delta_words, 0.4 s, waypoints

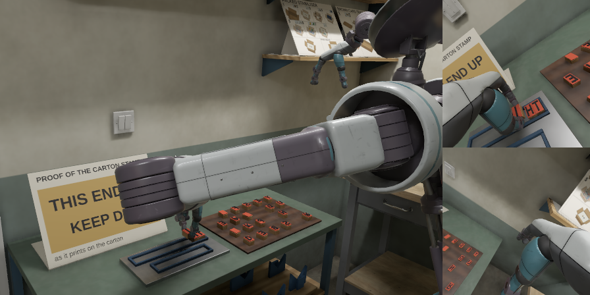R 443 132 1559, 0 100 0, -66 0 75, 119, tips 21 -14 152, 30 130 154, 6 130 155. L -90 616 1186, 0 100 0, 66 0 -75, 16, tips 21 -32 153, 23 -81 155, 9 -56 78. Base. Camera 1500, 1 26 96, 100 -4 0

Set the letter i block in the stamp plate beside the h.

R right 0 L right 2 down 4 ccw 1 close 15t501489497i501511497m500500500 B500500500
